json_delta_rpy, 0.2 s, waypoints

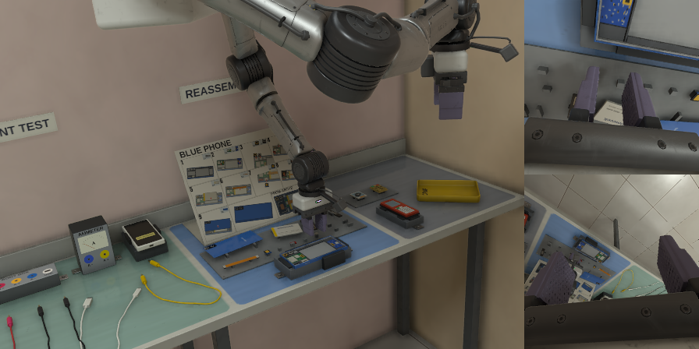R 508 3 442, 0 0 -100, 0 -100 0, 94. L 207 255 52, 0 0 -100, -76 -65 0, 29. Camera 398 -1025 721, -23 90 -36, 97 20 -10

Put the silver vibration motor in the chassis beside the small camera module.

{"right": {"position": {"x": 0.1, "y": 0.7, "z": 0.0}, "rotation": {"roll": 0.0, "pitch": 0.0, "yaw": -0.4}}, "left": {"position": {"x": 7.6, "y": 17.7, "z": -5.0}}}
